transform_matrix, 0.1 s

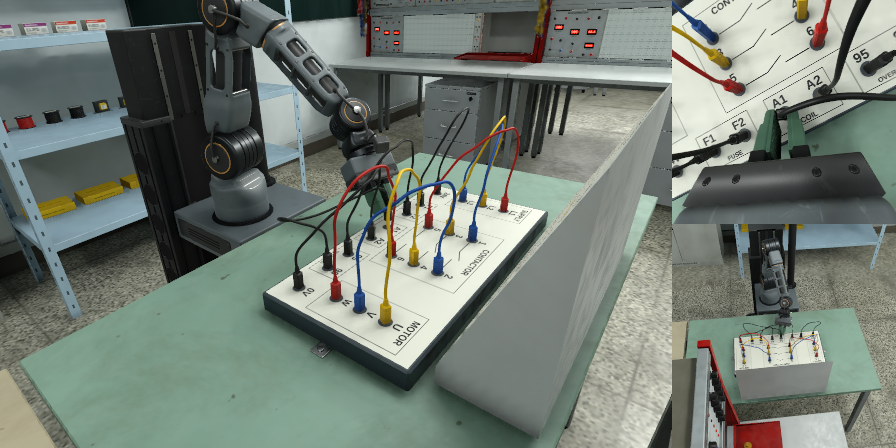R 479 35 74, 58 -21 -79, -34 -94 0, 12. Base. Camera 906 -589 431, -59 66 -46, 76 64 -5
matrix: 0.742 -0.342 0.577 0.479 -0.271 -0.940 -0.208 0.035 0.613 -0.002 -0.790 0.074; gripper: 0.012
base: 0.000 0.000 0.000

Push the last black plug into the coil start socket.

matrix: 0.742 -0.342 0.577 0.479 -0.271 -0.940 -0.208 0.035 0.613 -0.002 -0.790 0.071; gripper: 0.000
